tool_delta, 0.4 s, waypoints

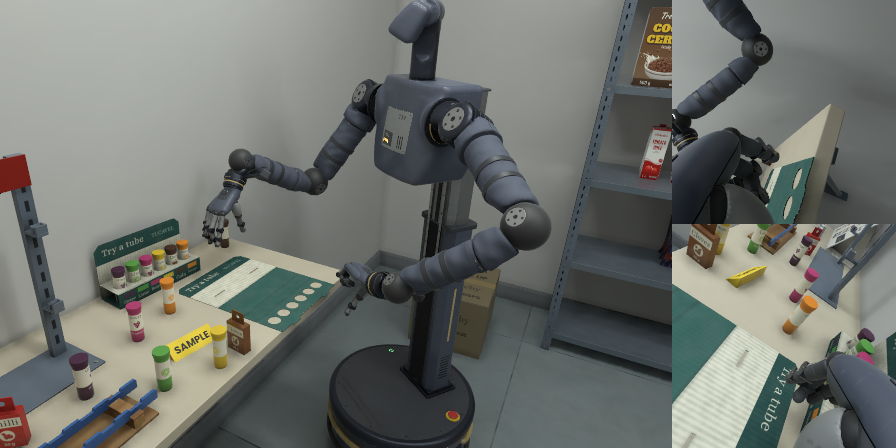R -285 589 1274, 8 100 -4, -48 0 -88, 96, tips 15 -12 123, 20 106 124, 4 92 124, -13 99 123, -28 101 104. L 48 669 1117, -56 77 30, 16 46 -87, 72, tips 15 12 123, 15 -105 124, 6 -44 75, -10 -40 66, -21 -39 61. Base. Camera 1502, 1 39 92, 100 -4 0

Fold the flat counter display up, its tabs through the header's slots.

R500500500499500500477t500500500i495500500m502452453r503441448l507436459 L499500500500500500499t500500500i500500501m500500500r500500500l500500499 B500500500
